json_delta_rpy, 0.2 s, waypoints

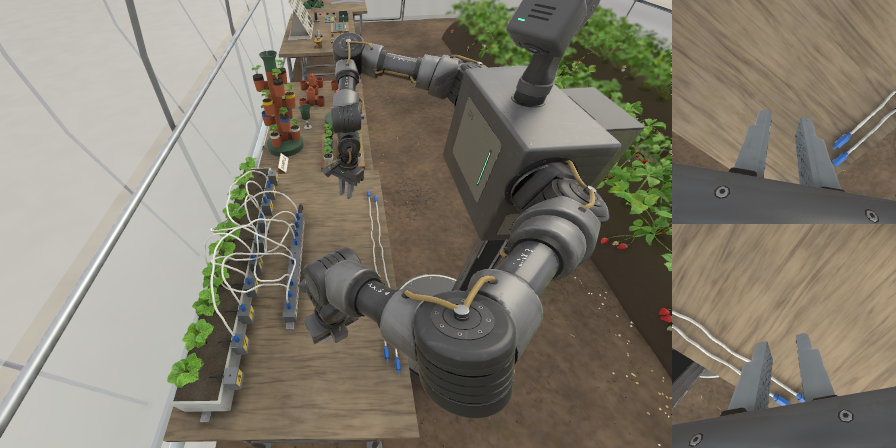R 444 -186 128, 6 5 -100, 76 -65 1, 23. L 505 337 156, 4 -6 -100, -89 -46 -1, 23. Base. Camera 474 626 884, 1 -66 -75, -100 3 -4

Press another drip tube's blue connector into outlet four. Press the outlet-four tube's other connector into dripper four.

{"right": {"position": {"x": -29.7, "y": -33.7, "z": -4.2}, "rotation": {"roll": -9.0, "pitch": 8.2, "yaw": 10.9}}, "left": {"position": {"x": -46.2, "y": -1.9, "z": -12.3}, "rotation": {"roll": 11.1, "pitch": 6.1, "yaw": -7.4}, "grip": 0.22}}
